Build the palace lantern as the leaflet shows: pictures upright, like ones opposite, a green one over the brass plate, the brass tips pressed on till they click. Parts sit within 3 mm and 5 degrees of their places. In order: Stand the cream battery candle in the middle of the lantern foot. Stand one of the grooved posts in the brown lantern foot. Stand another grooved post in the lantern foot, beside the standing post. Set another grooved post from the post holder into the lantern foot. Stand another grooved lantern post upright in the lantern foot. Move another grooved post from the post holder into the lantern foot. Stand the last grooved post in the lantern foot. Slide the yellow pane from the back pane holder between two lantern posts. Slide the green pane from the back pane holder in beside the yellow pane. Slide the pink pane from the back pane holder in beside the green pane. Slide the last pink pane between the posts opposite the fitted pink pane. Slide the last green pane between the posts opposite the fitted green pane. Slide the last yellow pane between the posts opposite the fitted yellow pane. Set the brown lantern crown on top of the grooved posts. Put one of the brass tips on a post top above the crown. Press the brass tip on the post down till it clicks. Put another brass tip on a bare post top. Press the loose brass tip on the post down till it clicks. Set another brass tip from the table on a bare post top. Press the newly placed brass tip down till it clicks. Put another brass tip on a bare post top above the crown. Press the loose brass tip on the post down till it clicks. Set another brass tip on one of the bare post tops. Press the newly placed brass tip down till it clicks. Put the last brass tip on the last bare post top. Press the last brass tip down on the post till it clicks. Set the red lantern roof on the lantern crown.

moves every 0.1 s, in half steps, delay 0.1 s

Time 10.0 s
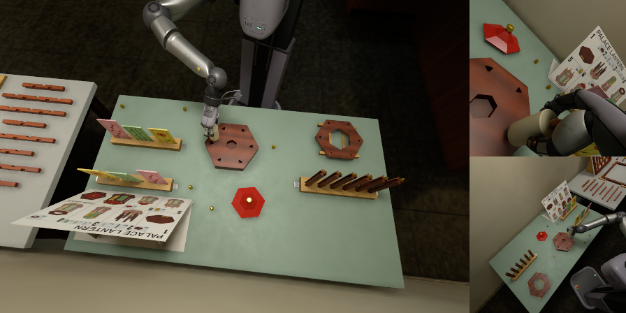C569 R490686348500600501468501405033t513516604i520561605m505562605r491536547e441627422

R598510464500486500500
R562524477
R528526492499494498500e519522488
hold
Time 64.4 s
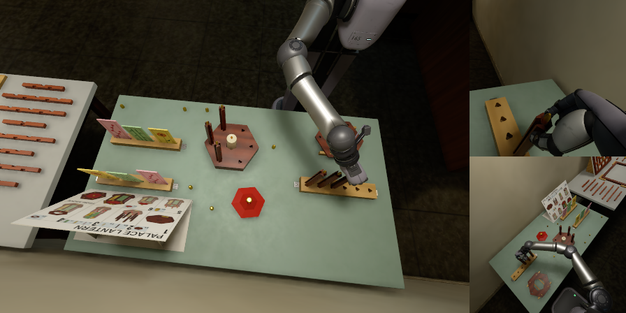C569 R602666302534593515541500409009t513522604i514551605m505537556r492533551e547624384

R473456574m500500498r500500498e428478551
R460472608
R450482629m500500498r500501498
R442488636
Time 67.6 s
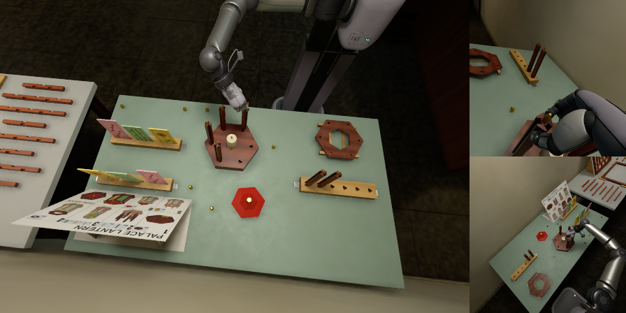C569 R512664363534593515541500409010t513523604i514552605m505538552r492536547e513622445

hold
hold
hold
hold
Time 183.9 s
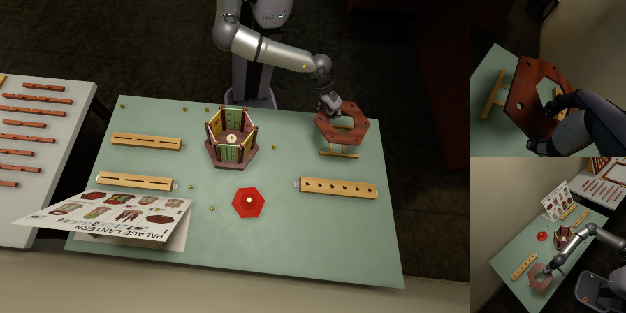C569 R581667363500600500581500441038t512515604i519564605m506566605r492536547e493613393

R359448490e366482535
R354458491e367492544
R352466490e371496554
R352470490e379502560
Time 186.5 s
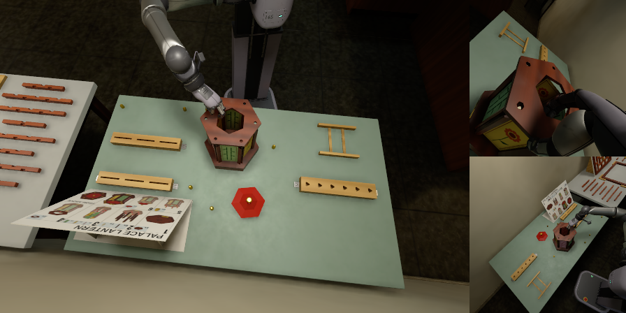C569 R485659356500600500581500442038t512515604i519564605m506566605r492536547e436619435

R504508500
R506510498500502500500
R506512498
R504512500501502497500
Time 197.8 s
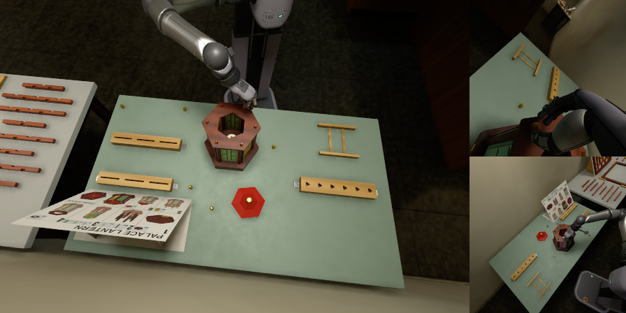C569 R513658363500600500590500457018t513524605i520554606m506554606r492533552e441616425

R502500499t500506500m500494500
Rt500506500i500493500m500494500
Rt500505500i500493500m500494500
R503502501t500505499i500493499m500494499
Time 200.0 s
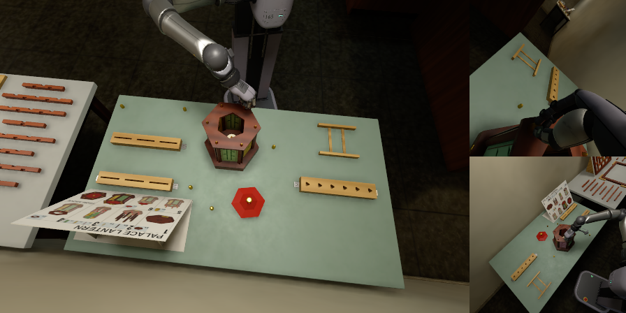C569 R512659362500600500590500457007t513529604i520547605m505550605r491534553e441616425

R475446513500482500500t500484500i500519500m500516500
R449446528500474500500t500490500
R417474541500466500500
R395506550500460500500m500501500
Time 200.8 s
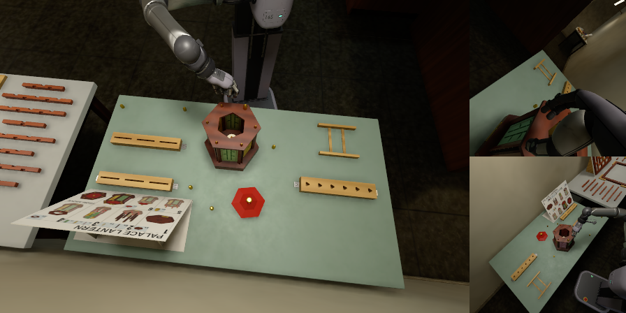C569 R490656373500600500599500487041t512513605i520566605m505566605r491534556e434620440

R378554558501456502500
R378554558501456502500
R382558556500456500500
R385564554500456500500
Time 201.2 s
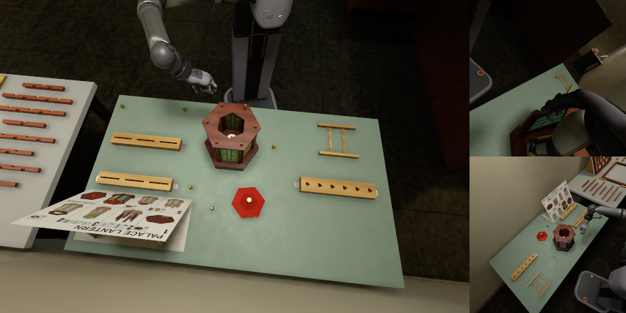C569 R468666383500600500599500514041t512513605i520566605m505566605r491534556e432624449

R393578552500456500500
R401592546501458502500
R416608539501466502500
R432618531499476503500
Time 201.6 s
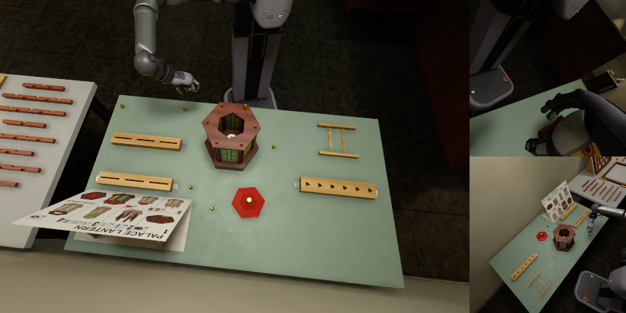C569 R452680390501600500594499535041t512513605i520566605m505566605r491534556e431625451

R453624523
R469620518
R483602511
R492576505
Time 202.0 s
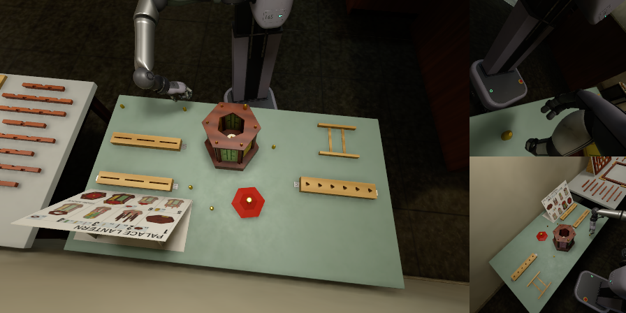C569 R445697393500600500591500541041t512513605i520566605m505566605r491534556e432626448

R497546502
R500522500
R503508501500500500500
R503500501
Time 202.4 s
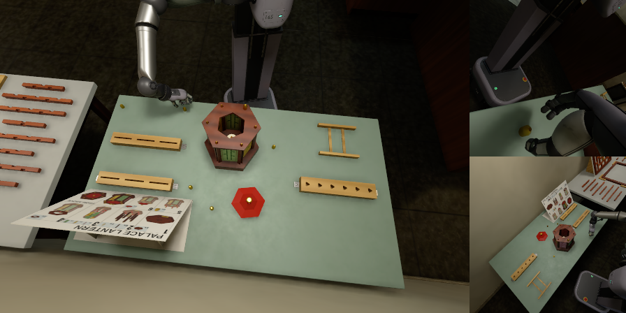C569 R444704394500600500591500541041t512513605i520566605m505566605r491534556e432626445

hold
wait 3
R502508499t500506500i499495500m500495500
R502520499
R503534501t500506500i500495500m500495500
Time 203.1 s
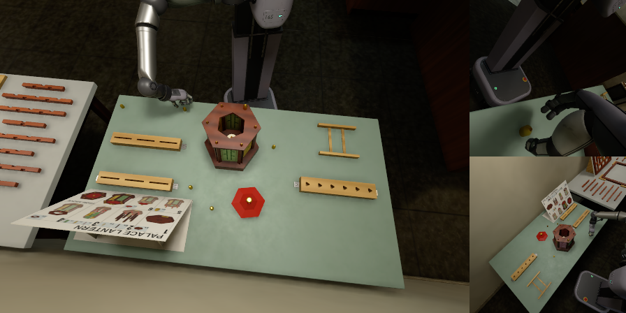C569 R444705394500600500591500541035t512516605i520563605m505563605r491534556e433626445

R503540501t500505500i500495500m500495500
R503540501t500505500i500495500m500495500
R503534501t500505500i500495500m500495500
R502522499t500505500i500495500m500495500
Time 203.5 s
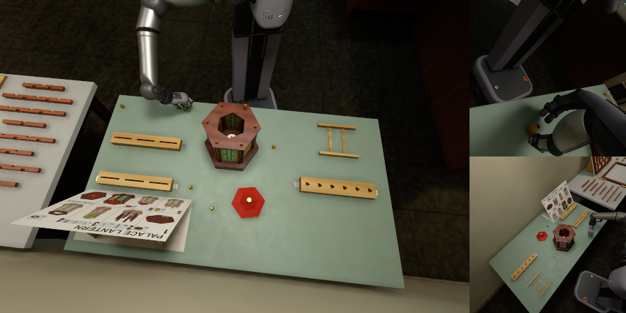C569 R445711394500600500591500541023t513522605i520557605m505557605r491534556e434627441

Rt500505500i500495500m500495500
Rt500505500i500495500m500495500
Rt500506500i500495500m500495500
Ri500494500m500495500
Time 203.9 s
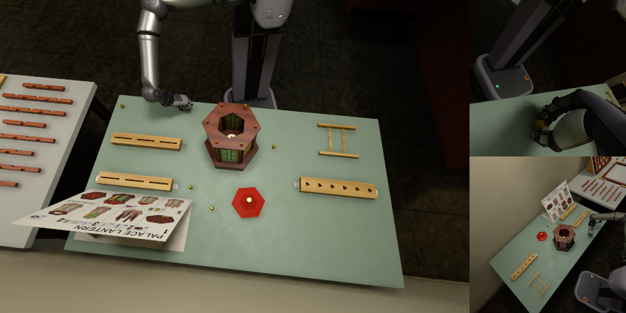C569 R445713394500600500591500541012t513527605i520552606m505551605r491534556e434627440

Rt500503499i500498499m500499499
Rt501509497i499497498m500497498r500500499
Rt502515495i499495498m500495497r500500497
Rt502516494i498493497m500493497
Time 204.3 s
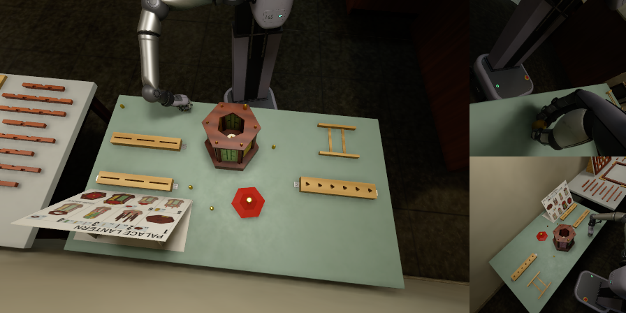C569 R445713394500600500591500541009t513528605i520550605m505550605r491534555e434627440

R503496501i498492497
R503484501i498491497r500500498
R503468501500502500500r500500498
R503444501500508500500
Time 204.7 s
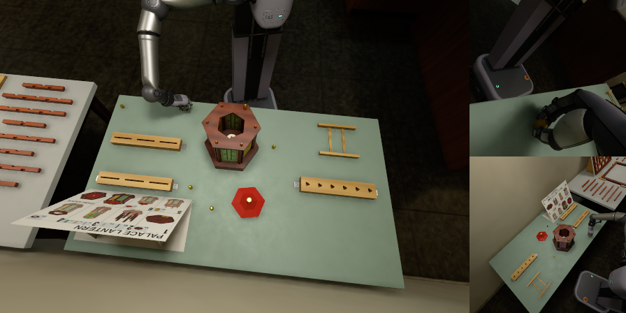C569 R445712394500600500591500541008t513530604i520550605m505550605r491534552e434627441

R504422500500518500500r500500498
R513398494500526500500
R521382489500534500500t501514495r500501498e484496565
R537374479499538498500e489496554
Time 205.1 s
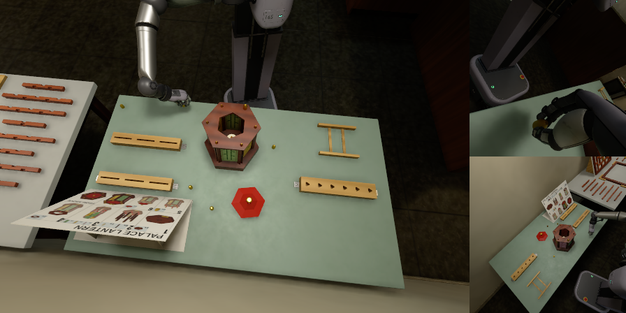C569 R446700393500600500595500532008t513530604i520550605m505550605r491534550e431626450

R548374472501540497500r500501498e493494538
R564380462501540497500
R575390454502542499500
R589402446502542499500
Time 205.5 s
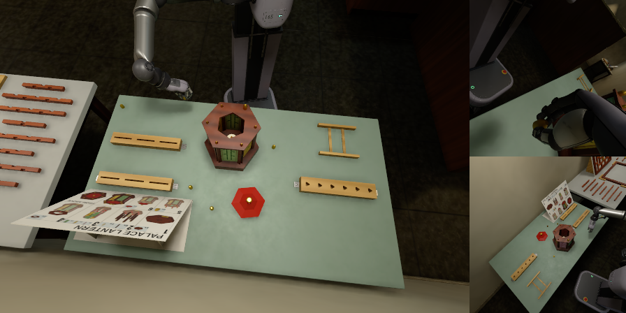C569 R455679387501600500600499508008t513530604i520550605m505550605r491535548e431625455

R597414440501542497500
R604422436501542497500
R606430435501542497500
R607432434499542498500
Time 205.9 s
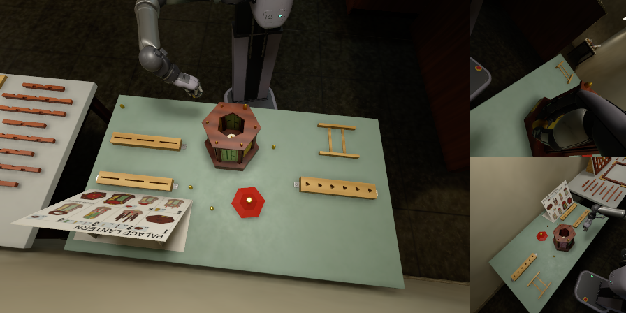C569 R470666378501600500599499486008t513530604i520550605m505550605r491535548e431624450

R608434436499540498500
R605436438499540498500
R597446443499536498500
R571474459499528498500
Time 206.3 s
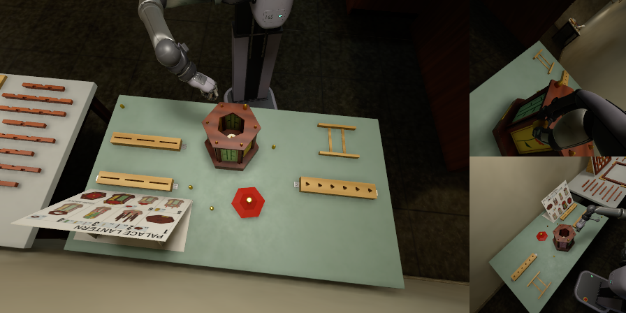C569 R486657368502600499594498465008t513530604i520550605m505550605r491535548e434621441

R543502475499520498500
R521516489
hold
hold
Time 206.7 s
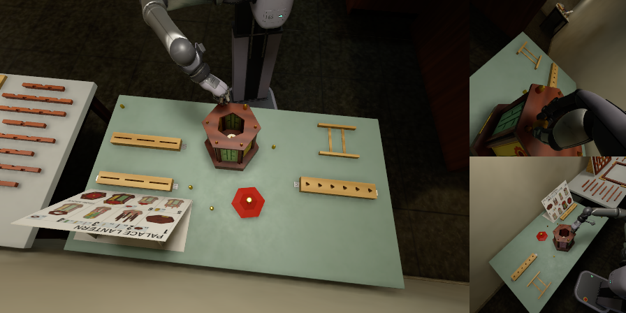C569 R491657364502600499590498457008t513530604i520550605m505550605r491535548e435620438

hold
hold
hold
R498508504499500498500
R496516505500500496500
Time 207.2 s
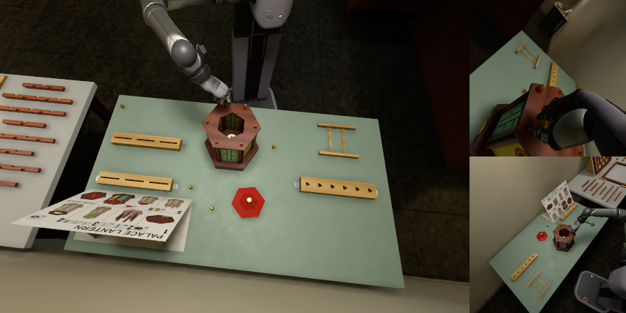C569 R491658364502600499590497457008t513530604i520550605m505550605r491535548e435620438

R497524507
R499526503
R501518502499500498500
hold
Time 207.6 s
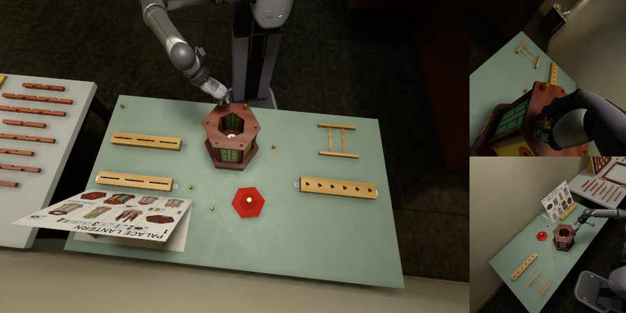C569 R491661365504600499590496457008t513530604i520550605m505550605r491535548e434621439

hold
R501500502
hold
hold
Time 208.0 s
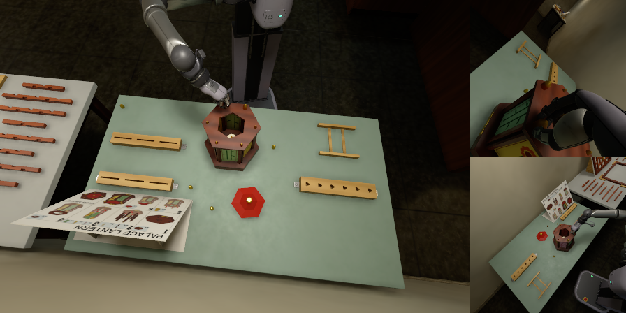C569 R491662365505600498590495457008t513530604i520550605m505550605r491535548e434621439

Rt501507498i499496499m500496499
R503496501501500502500t501500500i500499500m500499500
R504484500502500506500t500498500i500501500m500501500
R506474498504500510500t500498500i500503500m500503500
R506474498504500510500t500498500i500503500m500504500
hold
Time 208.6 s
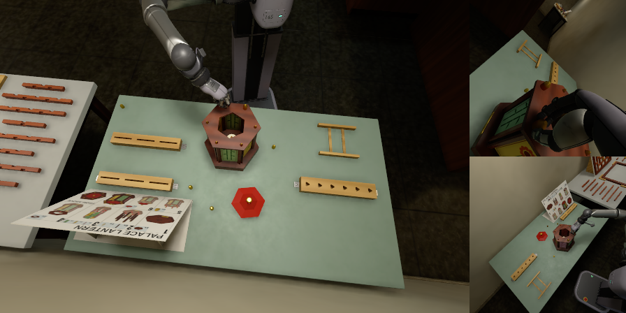C569 R491659365501600500590499457014t513527605i520553606m506553605r491535548e435620438

Rm500501500
Rt500499500r500499504
R503498501t500499500
Rr500499505
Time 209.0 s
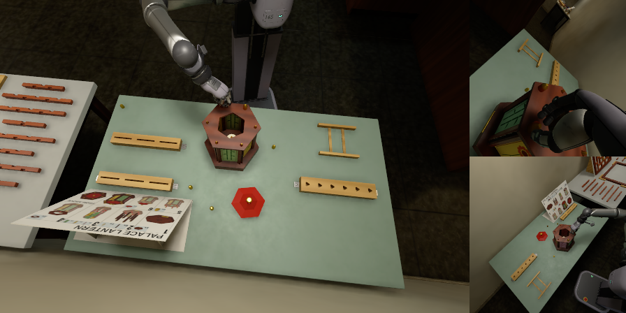C569 R491658365500600500590500457016t513526605i520554606m506554605r491535550e435620437

Rt500505500i500494500m500495500r500499505
hold
Rt500505500i500493500m500494500
Rt500505500i500493500m500494500
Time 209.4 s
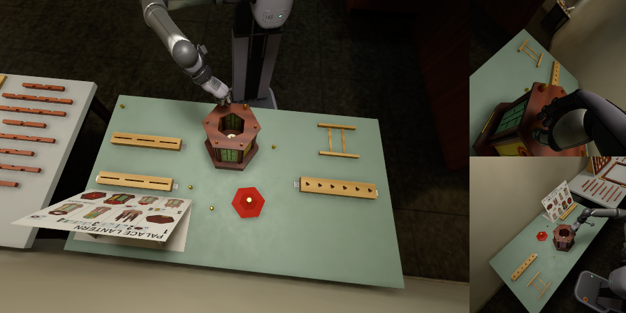C569 R491658364500600500590500457006t513530605i520548606m506549606r491533555e435620437

R503500501t500505500i500493500m500494500
R503506501t500502499i499496499m500498499
R503514501t500508497i498496498m499496497r500500499
R501522502r500501498
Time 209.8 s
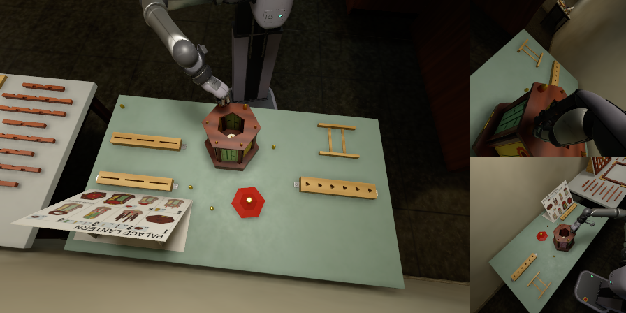C569 R492659364500600500590500457001t513531605i520543605m506547606r491533555e435620437

R501528502t501510497i499496498m499494498
R499536503
R498540501501500502500t502508498i499495499r500500499
R498542501
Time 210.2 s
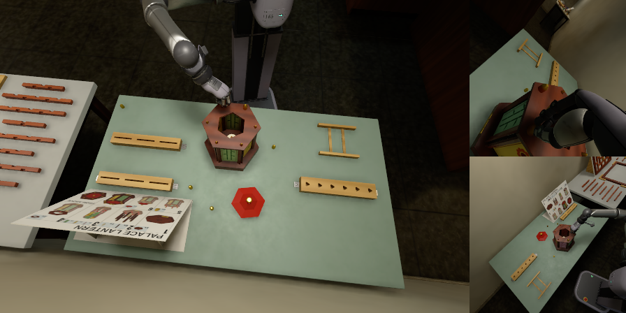C569 R492659365501600498590499457001t512531605i520542605m504547605r491534553e435620437

R497538499
R497528499
R497518499
hold
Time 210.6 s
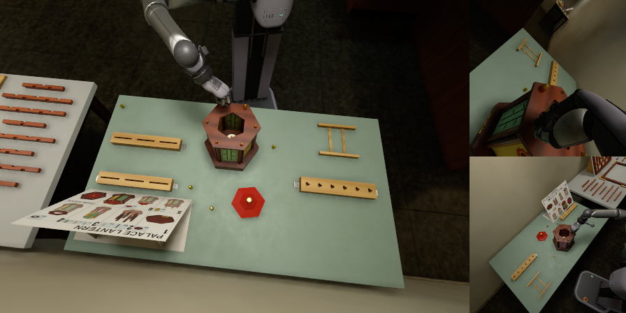C569 R492659365500600498590499457001t512531605i519541605m504547605r491534553e435620438

R498516501
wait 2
R500518500
hold
R500516500t501507498i500498499m500496498
R500506500t500502500i500499500m500499500
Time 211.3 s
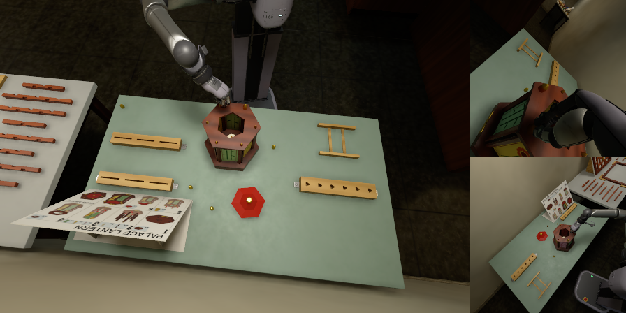C569 R492659365500600498590499457000t512531605i520541605m504547606r491534553e435620438

R500494500t500499500i500501500m500501500
R500476500t500498500i500502500m500502500
R494460502t500496500i500503500m500504500
R470446509t500495500i499504500m500505500
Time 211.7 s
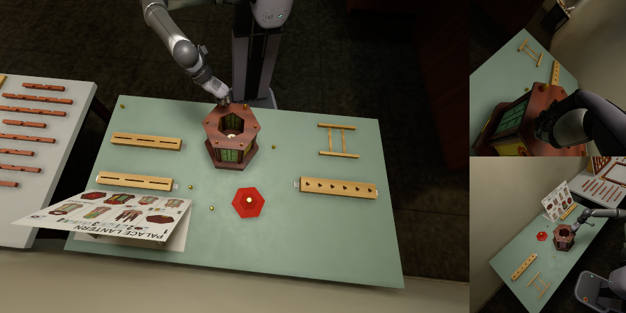C569 R491658364500600500590500457004t512529605i520543605m504548605r491534553e435619437

R441450519t501489500i500515500m500511500r500500501
R407482529t501484500i500520500m500516500r500500502
R386516533t501488500i500518500m501512500
R373542536i500510500
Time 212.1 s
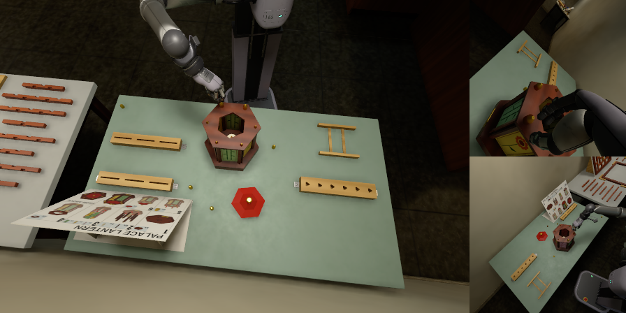C569 R482652367500600500590500457032t513516605i520559605m504562606r491534554e433621444

R369554536r500500501
R369558536
R369558536
R375556535500504500500e494510546
